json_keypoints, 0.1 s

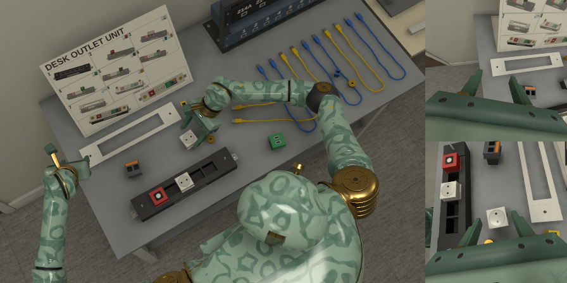R 513 -24 65, -6 57 -82, 99 11 0, 65. L 577 326 159, 54 -19 -82, -33 -94 0, 59. Base. Camera 34 164 1430, 29 -16 -94, -50 -86 -1
{"right": {"points": [520.3, -92.6, 162.9, 470.7, -28.4, 64.9, 554.8, -19.2, 64.9]}, "left": {"points": [512.0, 348.9, 257.4, 564.0, 288.8, 159.2, 590.3, 363.0, 159.3]}, "base": [0.0, 0.0, 0.000]}

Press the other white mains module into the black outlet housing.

{"right": {"points": [518.7, -83.6, 149.3, 469.4, -19.2, 51.2, 553.6, -10.1, 51.5]}, "left": {"points": [511.9, 348.8, 257.4, 563.9, 288.7, 159.3, 590.3, 362.8, 159.4]}, "base": [0.0, -0.1, 0.000]}
